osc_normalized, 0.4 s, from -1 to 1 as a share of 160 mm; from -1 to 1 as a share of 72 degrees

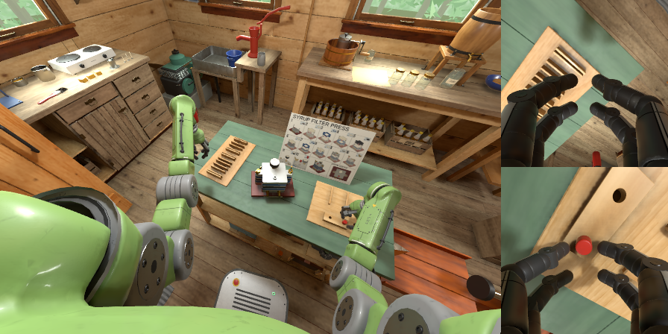R 482 -361 49, -1 0 -100, 90 44 0, 29, tips 19 -23 146, 18 22 146, -18 23 145, -18 -22 146. L 564 381 220, 0 0 -100, -46 89 0, 14, tips 18 15 146, 18 -15 146, -18 -15 147, -18 15 147. Base. Camera 106 18 834, 58 14 -80, 24 -97 0

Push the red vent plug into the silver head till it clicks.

[0.001, -0.001, -0.042, -0.003, 0.001, 0.002, 0.50, 0.000, -0.006, 0.006, 0.000, 0.014, 0.007, 0.000, 0.010, 0.007, 0.000, -0.021, 0.007, 0.000, 0.000, 0.000, 0.000, 0.000, 0.000, 0.77, 0.000, 0.000, 0.000, 0.000, 0.000, 0.000, 0.000, 0.000, 0.000, 0.000, 0.000, 0.000, 0.000, 0.000, 0.000]
